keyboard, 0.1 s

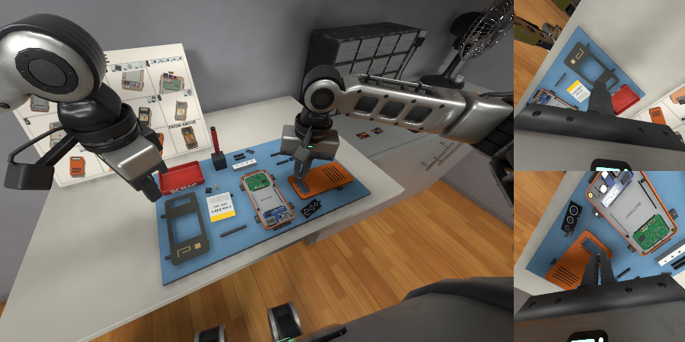R 107 344 309, 0 100 1, -98 0 18, 6. L -182 265 191, 0 100 0, -81 0 59, 0. Base. Head -15 47. Camera 405, 0 74 68, 100 0 0

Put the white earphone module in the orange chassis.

R> a8 f1 s21 q8 x1
